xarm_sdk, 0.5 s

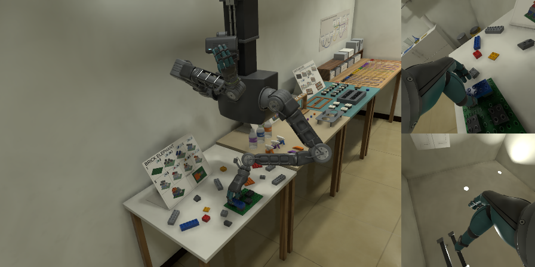R 396 159 1603, 11 -41 91, 63 73 25, 96, tips 15 -12 123, 21 106 124, 4 106 125, -13 107 122. L 361 176 826, -1 -3 -100, -100 -2 1, 50, tips 15 -13 125, 24 -78 126, 7 -78 125, -10 -41 59. Base. Camera 1350 999 1862, -62 -64 -44, -68 73 -11
right.set_servo_cartesian([396.1, 159.3, 1602.8, 15.6, 19.9, -35.5])
right.set_gripper_position(850)
right.move_thumb(15.0, -12.0, 123.1)
right.move_index(21.1, 105.6, 124.2)
right.move_middle(4.0, 106.3, 125.3)
right.move_ring(-12.5, 106.7, 121.6)
left.set_servo_cartesian([360.7, 176.2, 825.7, 179.4, -1.9, -89.1])
left.set_gripper_position(445)
left.move_thumb(14.8, -12.7, 124.7)
left.move_index(24.4, -78.2, 125.6)
left.move_middle(6.6, -77.8, 125.2)
left.move_ring(-10.1, -41.5, 59.0)
base.move(0.0, 0.0, 0.0)

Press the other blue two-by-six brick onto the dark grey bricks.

right.set_servo_cartesian([396.3, 159.2, 1602.7, 15.6, 19.9, -35.5])
right.move_thumb(14.9, -12.0, 123.1)
left.set_servo_cartesian([455.1, 136.7, 836.8, 179.0, -1.0, -64.3])
left.set_gripper_position(468)
left.move_thumb(14.9, -12.3, 124.6)
left.move_index(24.0, -81.2, 125.5)
left.move_middle(6.5, -81.1, 125.1)
left.move_ring(-10.0, -40.1, 65.5)
base.move(-0.1, 0.0, 0.0)
